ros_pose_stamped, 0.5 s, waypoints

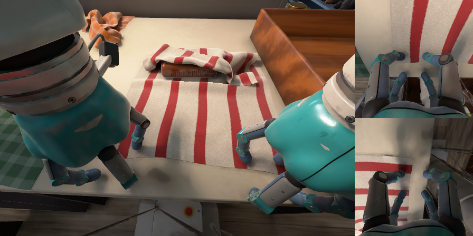R 201 -116 16, -5 -1 -100, -71 71 3, 51, tips 0 -33 123, 32 0 123, 0 32 123, -32 0 123. L 214 94 15, -5 1 -100, 71 -70 -4, 50, tips 0 32 123, 32 0 123, 0 -31 123, -31 0 123. Base. Head 3 54. Camera 149 4 210, 58 3 -81, 5 -100 0
right_pose: {position: {x: 0.2012, y: -0.1164, z: 0.0157}, orientation: {x: 0.383, y: -0.924, z: -0.005, w: 0.027}}
right_gripper: {position: 0.0513}
right_thumb: {thumb_x: 0.0000, thumb_y: -0.0326, thumb_z: 0.1229}
right_index: {index_x: 0.0324, index_y: 0.0000, index_z: 0.1231}
right_middle: {middle_x: 0.0000, middle_y: 0.0321, middle_z: 0.1226}
right_ring: {ring_x: -0.0322, ring_y: 0.0000, ring_z: 0.1229}
left_pose: {position: {x: 0.2137, y: 0.0944, z: 0.0154}, orientation: {x: -0.922, y: -0.387, z: 0.024, w: 0.014}}
left_gripper: {position: 0.0495}
left_thumb: {thumb_x: 0.0000, thumb_y: 0.0317, thumb_z: 0.1232}
left_index: {index_x: 0.0315, index_y: 0.0000, index_z: 0.1230}
left_middle: {middle_x: 0.0000, middle_y: -0.0312, middle_z: 0.1228}
left_ring: {ring_x: -0.0313, ring_y: 0.0000, ring_z: 0.1228}
base: {forward: 0.0000, left: 0.0000, turn_left: 0.000}
head: {pan: 0.051, tilt: 0.951}

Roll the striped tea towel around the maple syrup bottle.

right_pose: {position: {x: 0.2008, y: -0.1162, z: 0.0107}, orientation: {x: 0.383, y: -0.924, z: -0.005, w: 0.026}}
right_gripper: {position: 0.0518}
right_thumb: {thumb_x: 0.0000, thumb_y: -0.0329, thumb_z: 0.1230}
right_index: {index_x: 0.0325, index_y: 0.0000, index_z: 0.1230}
right_middle: {middle_x: 0.0000, middle_y: 0.0324, middle_z: 0.1227}
right_ring: {ring_x: -0.0327, ring_y: 0.0000, ring_z: 0.1229}
left_pose: {position: {x: 0.2139, y: 0.0950, z: 0.0107}, orientation: {x: -0.922, y: -0.387, z: 0.024, w: 0.014}}
left_gripper: {position: 0.0496}
left_thumb: {thumb_x: 0.0000, thumb_y: 0.0319, thumb_z: 0.1233}
left_index: {index_x: 0.0313, index_y: 0.0000, index_z: 0.1228}
left_middle: {middle_x: 0.0000, middle_y: -0.0316, middle_z: 0.1228}
left_ring: {ring_x: -0.0316, ring_y: 0.0000, ring_z: 0.1229}
base: {forward: -0.0001, left: 0.0000, turn_left: 0.000}
